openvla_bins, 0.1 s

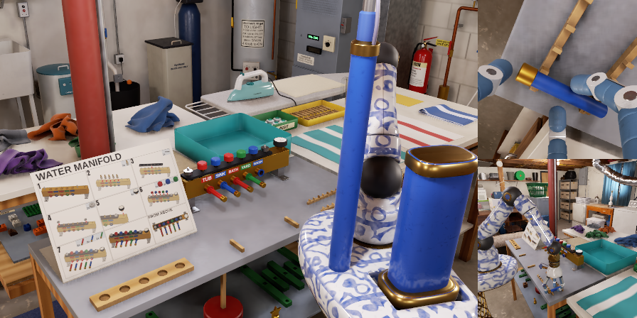R 421 94 1797, -2 91 41, -62 -34 71, 50, tips 0 -54 147, 20 11 147, -20 12 147. Base. Camera 856, 2 -91 -41

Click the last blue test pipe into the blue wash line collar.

128 130 129 128 128 128 91 128 128 128 128 128 128 128 128 128 128 128 128
